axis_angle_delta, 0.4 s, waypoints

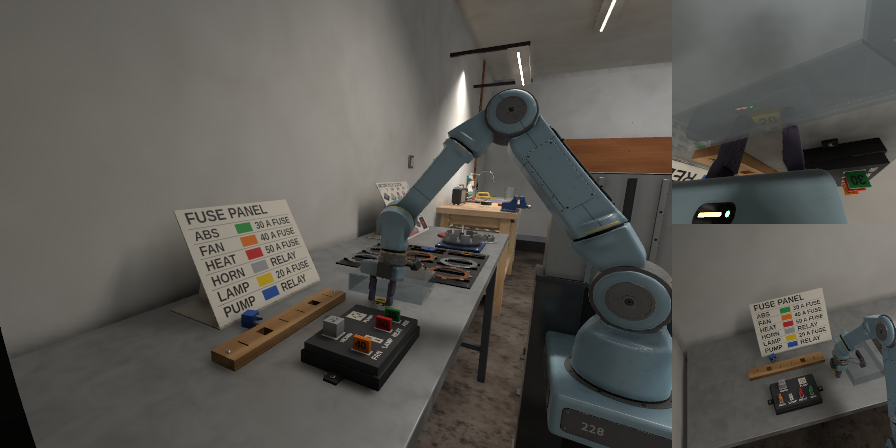R 116 -453 13, 14 -2 -99, 15 99 0, 39. Base. Camera 842 -182 323, -85 -49 -16, -50 86 2

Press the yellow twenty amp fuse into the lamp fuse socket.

position: 0.0 0.0 0.0; rotation: 0.11 0.88 -0.47 0.1; gripper: 2.5
base: 0.0 0.0 0.0
